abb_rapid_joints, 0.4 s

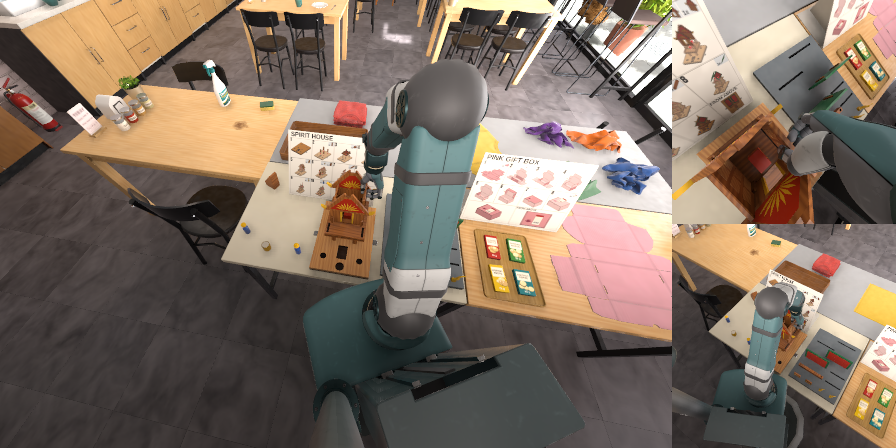R joints 15 23 117 40 95, 496 -86 225, 21 56 -80, -28 -75 -60, 1, tips 20 61 115, 22 76 98, 5 78 105. Torso joints 726. Base. Head -17 58. Camera 6 153 864, 51 -15 -85, -29 -96 0
MoveAbsJ [15.3,23.3,116.5,40.3,95.0], vmax, fine, tool0;
g_MoveTo 1.1;
Set_thumb [20.0,61.1,114.7];
Set_index [22.4,76.0,98.2];
Set_middle [5.1,78.3,104.8];
Set_torso [726.4];
Set_base [0.0,0.0,0.0];
Set_head [-17.0,58.0];

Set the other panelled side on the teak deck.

MoveAbsJ [15.4,23.9,116.6,39.5,94.8], vmax, fine, tool0;
g_MoveTo 0.2;
Set_thumb [23.6,78.9,100.0];
Set_index [22.3,73.1,98.3];
Set_middle [5.0,75.4,104.8];
